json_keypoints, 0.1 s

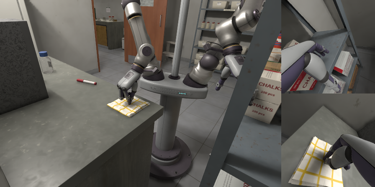R 500 -160 867, -1 0 -100, 86 -52 -1, 0, tips 15 45 136, 22 51 137, 6 38 95, -11 28 70. L 500 252 989, 0 0 -100, -85 -52 0, 106, tips 17 12 136, 28 -115 137, 6 -116 138, -18 -116 134. Camera 1105 83 1272, -84 -26 -48, -31 95 3
{"right": {"points": [500.8, -160.5, 987.3, 491.5, -155.1, 867.4, 508.6, -165.4, 867.3], "thumb": [14.5, 45.2, 135.8], "index": [22.3, 50.7, 136.6], "middle": [5.5, 37.7, 95.1], "ring": [-11.0, 27.8, 70.3]}, "left": {"points": [499.8, 251.6, 1109.2, 446.4, 218.7, 989.2, 553.5, 284.4, 989.3], "thumb": [16.5, 12.1, 135.8], "index": [28.4, -114.9, 137.3], "middle": [5.5, -115.6, 137.8], "ring": [-17.6, -116.0, 133.8]}}

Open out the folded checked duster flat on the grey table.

{"right": {"points": [500.2, -159.5, 998.2, 490.8, -153.9, 878.3, 507.9, -164.4, 878.1], "thumb": [18.0, 50.7, 130.9], "index": [21.8, 46.7, 131.1], "middle": [5.5, 35.8, 94.1], "ring": [-11.0, 28.3, 78.8]}, "left": {"points": [499.7, 251.6, 1109.3, 446.3, 218.7, 989.2, 553.4, 284.4, 989.3]}}
